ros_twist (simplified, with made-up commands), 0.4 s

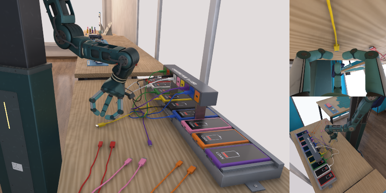R -24 -275 36, -49 23 -84, -83 -42 37, 27, tips 0 -22 137, 19 11 137, -19 11 137. Base. Camera -693 -624 412, 90 25 -36, 28 -96 4

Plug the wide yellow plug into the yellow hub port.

twist: {linear: {x: -0.006, y: 0.000, z: -0.049}, angular: {x: 0.04, y: -0.38, z: 0.03}}
gripper: {position: 0.027}
thumb: {thumb_x: 0.000, thumb_y: 0.000, thumb_z: 0.000}
index: {index_x: 0.000, index_y: 0.000, index_z: 0.000}
middle: {middle_x: 0.000, middle_y: 0.000, middle_z: 0.000}
cmd_vel: {linear: {x: 0.000, y: 0.000}, angular: {z: 0.000}}
